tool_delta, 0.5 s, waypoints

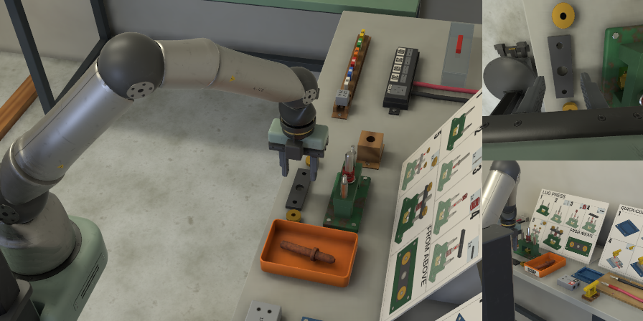R 37 1076 1047, 0 100 0, 95 0 -30, 49. Base. Camera 1132, -5 70 71, 100 8 0

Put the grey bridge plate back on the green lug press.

R500499543500500499500
